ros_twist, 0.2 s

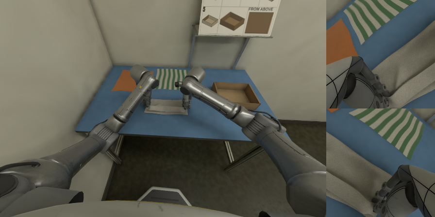R 640 -89 837, -44 0 -90, 90 0 -44, 0, tips 17 42 133, 26 55 136, 5 52 135, -11 51 131. L 640 148 837, -43 0 -90, -90 -1 43, 0, tips 16 -36 133, 25 -50 134, 8 -49 134, -11 -51 131. Base. Head 5 50. Camera 134 7 1414, 64 6 -77, 9 -100 0

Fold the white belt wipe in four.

right_twist: {linear: {x: 0.002, y: 0.001, z: -0.018}, angular: {x: 0.02, y: -0.07, z: 0.00}}
right_gripper: {position: 0.000}
right_thumb: {thumb_x: 0.000, thumb_y: 0.000, thumb_z: 0.000}
right_index: {index_x: 0.000, index_y: 0.000, index_z: 0.000}
right_middle: {middle_x: 0.000, middle_y: 0.000, middle_z: 0.000}
right_ring: {ring_x: 0.000, ring_y: 0.000, ring_z: 0.000}
left_twist: {linear: {x: 0.006, y: 0.000, z: -0.020}, angular: {x: 0.00, y: -0.03, z: 0.00}}
left_gripper: {position: 0.000}
left_thumb: {thumb_x: 0.000, thumb_y: 0.000, thumb_z: 0.000}
left_index: {index_x: 0.000, index_y: 0.000, index_z: 0.000}
left_middle: {middle_x: 0.000, middle_y: 0.000, middle_z: 0.000}
left_ring: {ring_x: 0.000, ring_y: 0.000, ring_z: 0.000}
cmd_vel: {linear: {x: 0.000, y: 0.000}, angular: {z: 0.00}}
head: {pan: 0.00, tilt: 0.00}
